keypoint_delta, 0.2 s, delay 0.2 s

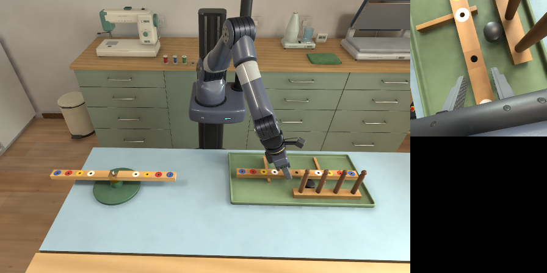R 297 722 663, 45 89 -3, -3 -1 -100, 44. Base. Camera 766, 0 64 77, 100 1 0

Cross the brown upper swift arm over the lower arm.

R501512500 B500500500
